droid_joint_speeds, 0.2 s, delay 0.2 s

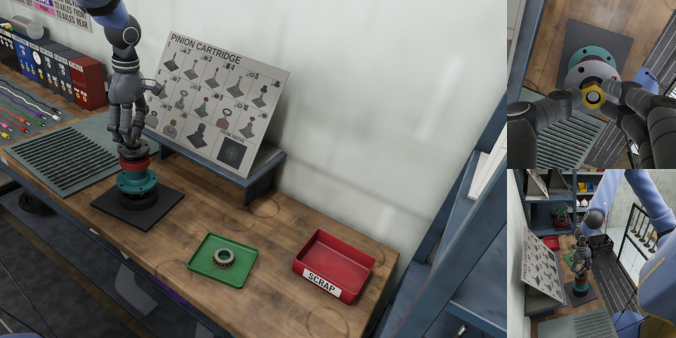R joints 136 5 -116 118 -49 31 -33, 550 133 232, -1 0 -100, -55 -84 0, 20, tips 0 -21 176, 15 21 177, -15 21 178. Torso joints 672. Base. Camera 528 -716 744, 33 74 -59, 94 -33 11

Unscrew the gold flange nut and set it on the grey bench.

[0.14, -0.07, -0.14, 0.01, 0.22, 0.05, -1.68, 0.97, 0.000, 0.000, 0.000, 0.000, 0.000, 0.000, 0.000, 0.000, 0.000, -0.007, 0.000, 0.000, 0.00]
